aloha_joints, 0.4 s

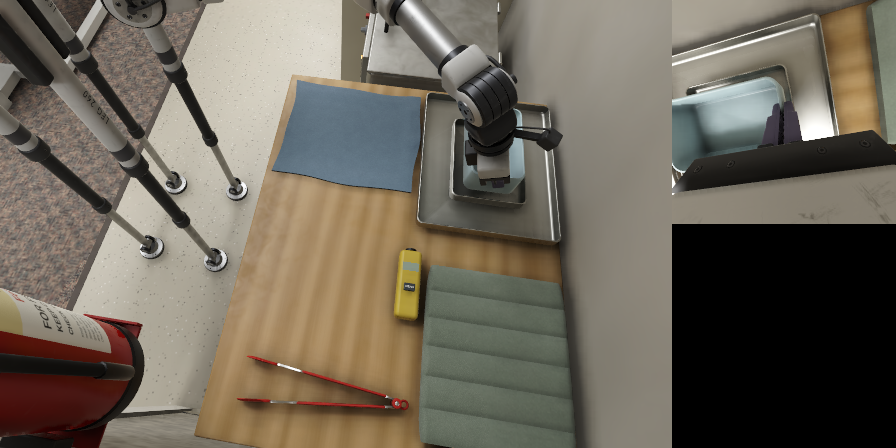R joints -16 97 96 67 101 72 -54, 944 -187 87, 42 0 -91, 0 -100 -1, 3. Torso joints 603. Camera 699 -609 717, -6 41 -91, 99 16 0
[-0.280, 1.696, 1.684, 1.166, 1.757, 1.254, -0.938, 0.03, 0.603]

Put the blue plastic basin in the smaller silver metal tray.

[-0.261, 1.654, 1.710, 1.130, 1.784, 1.217, -0.942, 0.00, 0.603]
